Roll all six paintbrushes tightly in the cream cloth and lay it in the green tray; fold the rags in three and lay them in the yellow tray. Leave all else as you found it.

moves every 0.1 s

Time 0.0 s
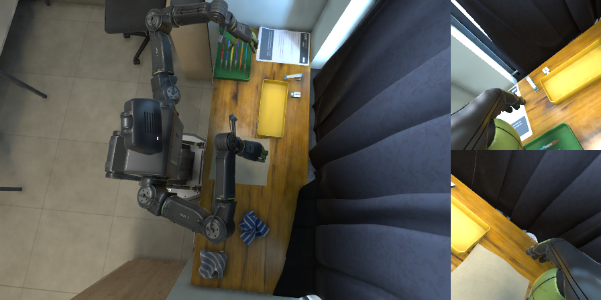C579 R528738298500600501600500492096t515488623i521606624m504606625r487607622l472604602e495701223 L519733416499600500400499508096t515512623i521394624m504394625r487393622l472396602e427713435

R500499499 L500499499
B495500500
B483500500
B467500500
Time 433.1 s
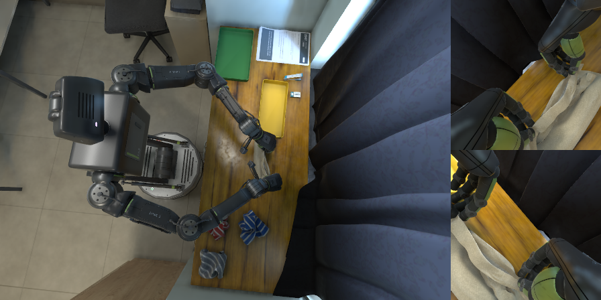C579 R555778269502600504596497527000t515544622i520556625m504553624r487549621l472551610e467714222 L548773305503600495407505538000t516458623i522444626m504447624r487451622l473450609e477723378

R498497499501500500500
hold
hold
hold
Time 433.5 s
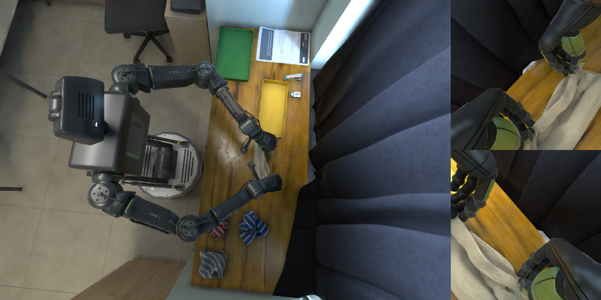C579 R555777268502600505596497527000t515544622i520556625m504553624r487549621l472551610e467714221 L548773305503600495407505538000t516458623i522444626m504447624r487451622l473450609e477723378

R497498500 L498499500500500499500
R496498500
R495497499500500499500
R494496499
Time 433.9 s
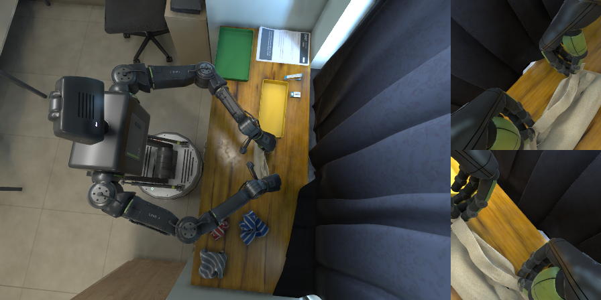C579 R554777268503600505596496527000t515544622i520556625m504553624r487549621l472551610e466713220 L548773305504600495408506538000t516458623i522444626m504447624r487451622l473450609e476723379

R492495498500500499500 L498499500
R491494498500499499500 L497499500
R491494498500499499500 L497499500499500499500
R491494498500500499500 L497499501
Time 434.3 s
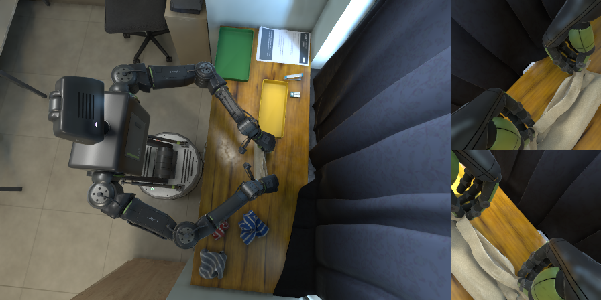C579 R551775267504600505596495528000t515544622i520556625m504553624r487549621l472551610e465712216 L547773305505600494408506538000t516458623i522444626m504447624r487451622l473450609e476723379

R491495498500500499500 L497499500
R491496498500500498500 L496499500500500499500
R490498498501500498500 L494500500
R490499499501500498500 L493501500499500498500
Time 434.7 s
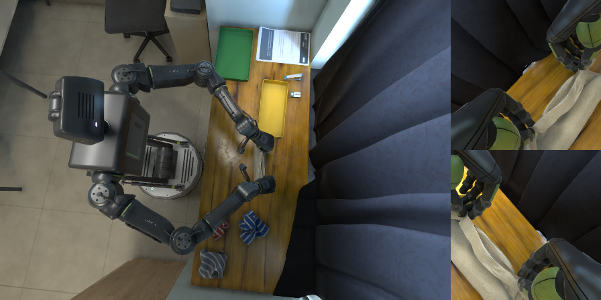C579 R547774266507600505596492528000t515544622i520556625m504553624r487549621l472551610e462711211 L546773305506600494408508537000t516458623i522444626m504447624r487451622l473450609e476724380

R489500500500501498500 L492502500499500497500
R489501501500501497500 L492502501499499497500
R490502501501500497500 L491502501499499497500
R490502500501500497500 L491503500499500497500
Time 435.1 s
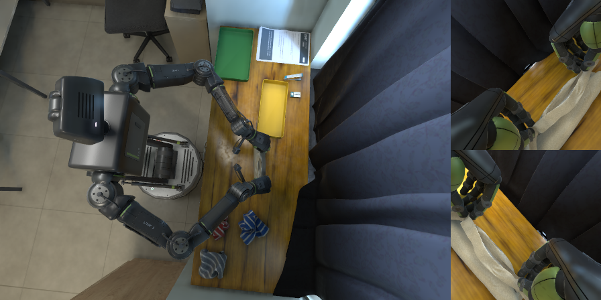C579 R544775266510599506596489527000t515544622i520556625m504553624r487549621l472551610e460712208 L543775305510599492408512537000t516458623i522444626m504447624r487451622l473450609e474726383

R490501500501501497500 L491503500499500498500
R490502501501501497500 L491503501499499498500
R491502501501500498500 L492503501499499498500
R493500501501500498500 L494502501499500498500
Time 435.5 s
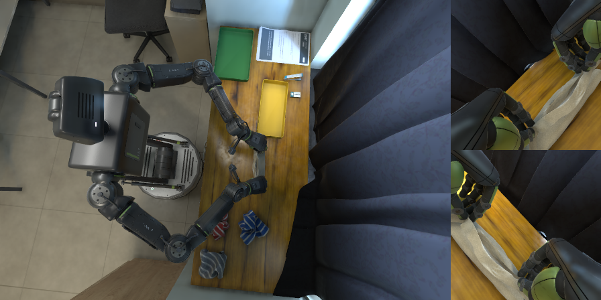C579 R540776266514599507595484526000t515544622i520556625m504553624r487549621l472551610e457714204 L539777305514599491408516536000t516458623i522444626m504447624r487451622l473450609e472729386

R495500501 L495501501499500498500
R496500501500500499500 L496501500
L497500500
R498499500
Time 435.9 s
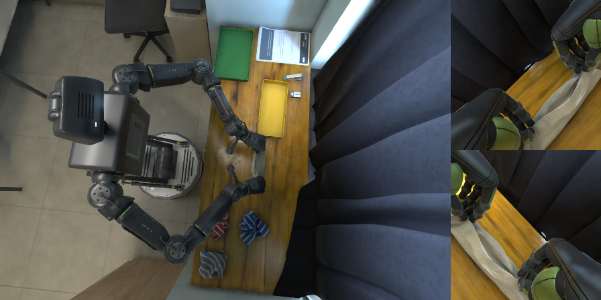C579 R539776267516598508595483526000t515544622i520556625m504553624r487549621l472551610e456715203 L538777305515598490408518535000t516458623i522444626m504447624r487451622l473450609e472730387

hold
R499499500
hold
hold
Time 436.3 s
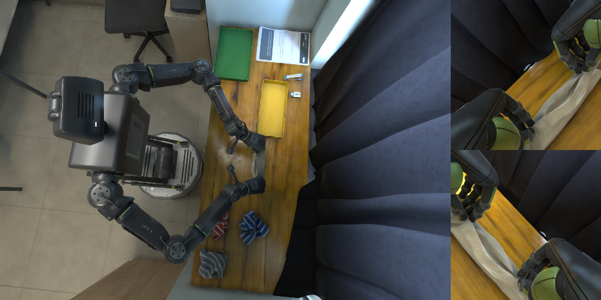C579 R539777266516598508595483526000t515544622i520556625m504553624r487549621l472551610e456715203 L538777305515598490408517535000t516458623i522444626m504447624r487451622l473450609e472730387

hold
R500499501
hold
hold
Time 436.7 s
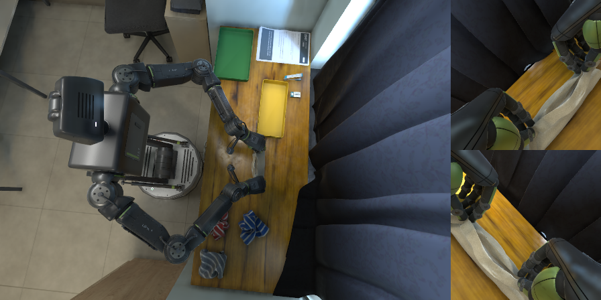C579 R539777267516598508595483526000t515544622i520556625m504553624r487549621l472551610e456715203 L538777305515598490408517535000t516458623i522444626m504447624r487451622l473450609e472730387

hold
hold
hold
hold
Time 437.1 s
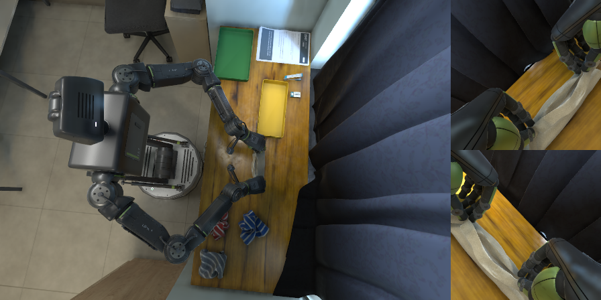C579 R539777267516598508595483526000t515544622i520556625m504553624r487549621l472551610e456715203 L538777305515598490408517535000t516458623i522444626m504447624r487451622l473450609e472730387

hold
hold
hold
hold
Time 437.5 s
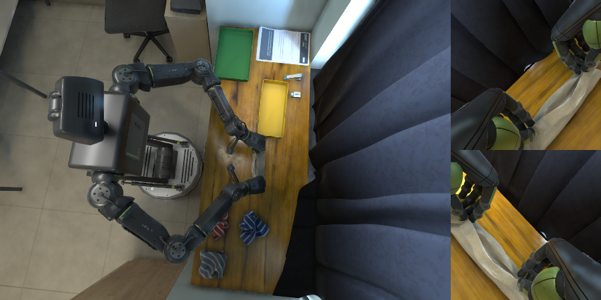C579 R539777267516598508595483526000t515544622i520556625m504553624r487549621l472551610e456715203 L538777305515598490408517535000t516458623i522444626m504447624r487451622l473450609e472730387

hold
hold
hold
hold
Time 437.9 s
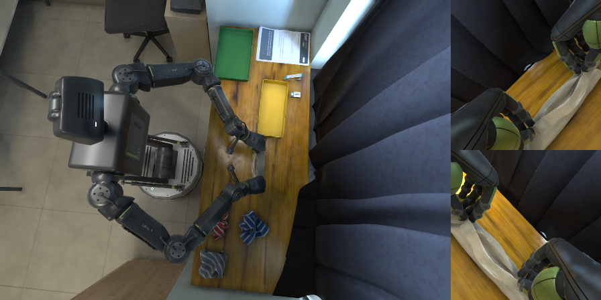C579 R539777267516598508595483526000t515544622i520556625m504553624r487549621l472551610e456715203 L538777305515598490408517535000t516458623i522444626m504447624r487451622l473450609e472730387

R498499500 L498500501500500499500
R497500500500501499500
R496500500 L496501501
R495501500 L495501500
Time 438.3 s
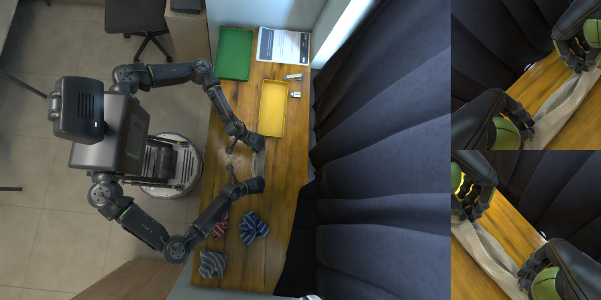C579 R538777267517598507595482525000t515544622i520556625m504553624r487549621l472551610e456716203 L537778305516598490408518535000t516458623i522444626m504447624r487451622l473450609e471730387

R494501500500501499500 L495502501500499499500
R494502500 L495502501
R494502500501501499500 L494502501499500499500
R494502500501501499500 L494502501499500499500
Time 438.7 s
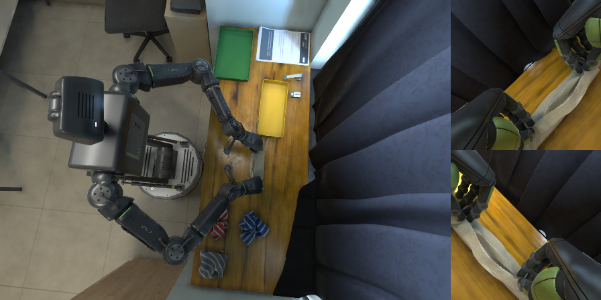C579 R536778266518598508595481523000t515544622i520556625m504553624r487549621l472551610e454717202 L535779305517598490408520535000t516458623i522444626m504447624r487451622l473450609e470732388

R494501500500501499500 L495502501500499499500
R494501500500501499500 L495502501500499499500
R494502500 L495502500
R494503500500501499500 L495502501500500499500
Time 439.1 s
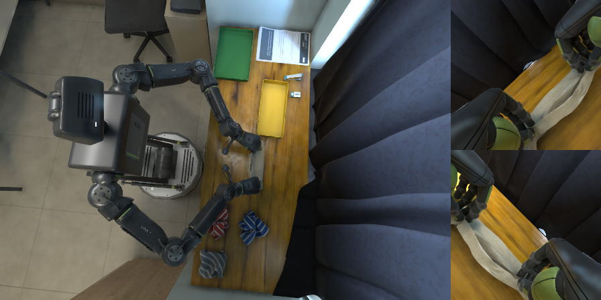C579 R534779266519598508595480522000t515544622i520556625m504553624r487549621l472551610e453719200 L534780305518598490408521534000t516458623i522444626m504447624r487451622l473450609e469733389

R494502501 L495502501
R494502501 L495503501e500500501
R495502501 L495503501e500499501
R495503501 L495502501
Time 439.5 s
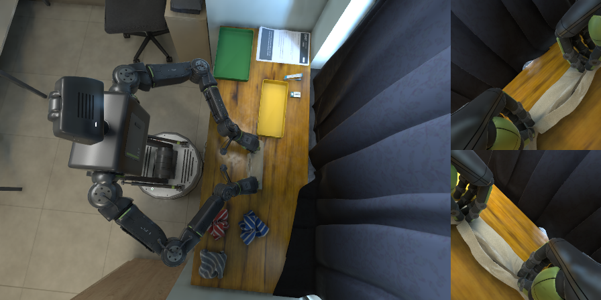C579 R532781266520598508595479522000t515544622i520556625m504553624r487549621l472551610e452720200 L532782306519598490408521534000t516458623i522444626m504447624r487451622l473450609e469734390

R495503501 L495503500
R495503500 L496503500
R495502500 L496503500
R496502500 L496502501
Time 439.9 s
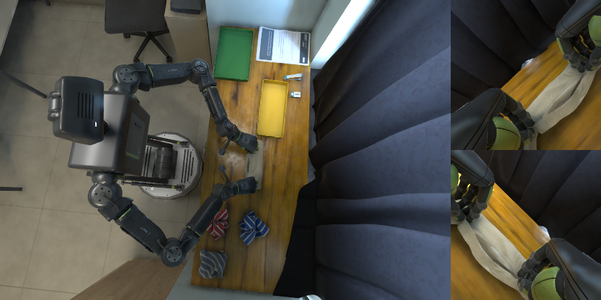C579 R530783266520598508595479522000t515544622i520556625m504553624r487549621l472551610e451721199 L530784306519598490408521534000t516458623i522444626m504447624r487451622l473450609e468735390

R496502501 L496502501
R497501501 L497501501
R497500500 L497501501
R498500500
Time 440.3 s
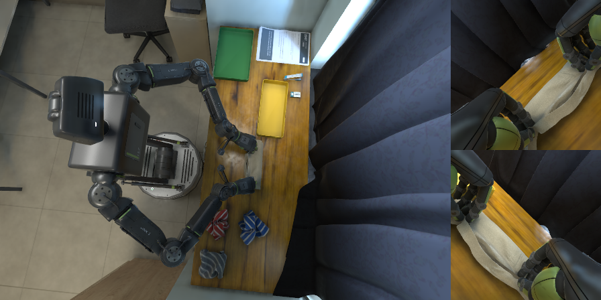C579 R529783266520598508595479522000t515544622i520556625m504553624r487549621l472551610e451722199 L529784306519598490408521534000t516458623i522444626m504447624r487451622l473450609e467736390

L499499500
hold
hold
hold
L499499500
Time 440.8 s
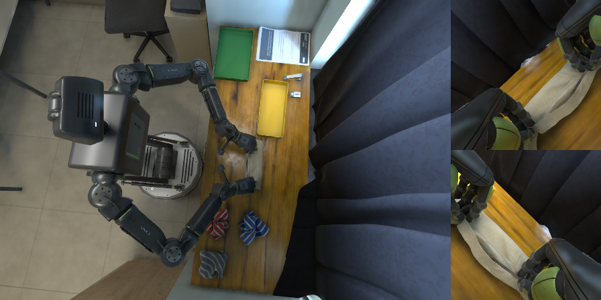C579 R529784266520598508595479522000t515544622i520556625m504553624r487549621l472551610e450722199 L529784306519598490408521534000t516458623i522444626m504447624r487451622l473450609e467736390

R499499501500500501500 L499500500500500501500
R499501501500500502500 L499501500501499503500
R499502501499501503500 L499501500501499504500
R499503501499501505500 L499503500501499504500
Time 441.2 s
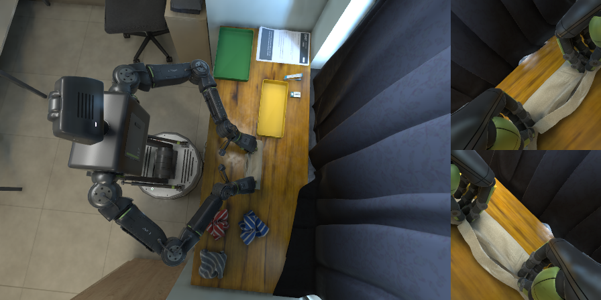C579 R529785267516598507596483521000t515544622i520556625m504553624r487549621l472551610e451722200 L529785306515599491407517533000t516458623i522444626m504447624r487451622l473450609e468735389

R499503501499501505500 L499503500501499505500
R499504501499500505500 L499504500502499506500
R499504500499500506500 L499504500502499505500
R499503500499500505500 L499503500502500505500
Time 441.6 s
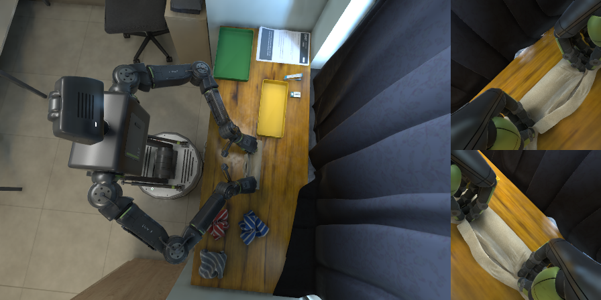C579 R529787267508600506597491521000t515544622i520556625m504553624r487549621l472551610e454720202 L529788306507600494406509532000t516458623i522444626m504447624r487451622l473450609e469735387

R499503501499500504500 L500502500501500504500
R499502501499500503500 L500502500501500503500
R500501500499500503500 L500502501501500502500
hold
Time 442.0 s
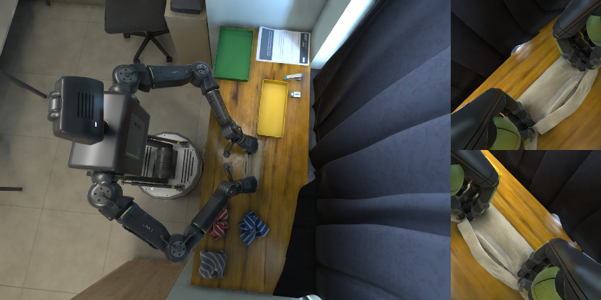C579 R529788267503600505598496521000t515544622i520556625m504553624r487549621l472551610e455719203 L529789306503600495406504533000t516458623i522444626m504447624r487451622l473450609e470734385

R499500500
hold
hold
hold
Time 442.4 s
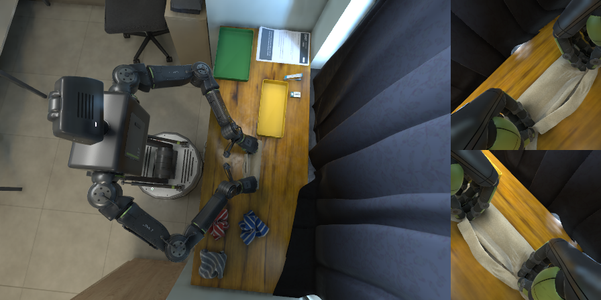C579 R529788267503600505598496521000t515544622i520556625m504553624r487549621l472551610e455719204 L529789306503600495406504533000t516458623i522444626m504447624r487451622l473450609e470734385

hold
hold
hold
hold
